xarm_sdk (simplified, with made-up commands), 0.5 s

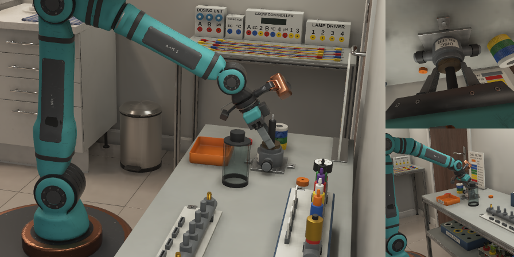R 683 200 80, 52 17 -84, -30 95 0, 52. Camera 1161 -1556 767, -36 87 -34, 92 39 2
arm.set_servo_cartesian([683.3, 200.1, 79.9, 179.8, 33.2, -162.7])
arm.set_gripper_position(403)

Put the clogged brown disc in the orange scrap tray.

arm.set_servo_cartesian([683.4, 199.8, 127.6, 179.8, 33.1, -162.7])
arm.set_gripper_position(328)
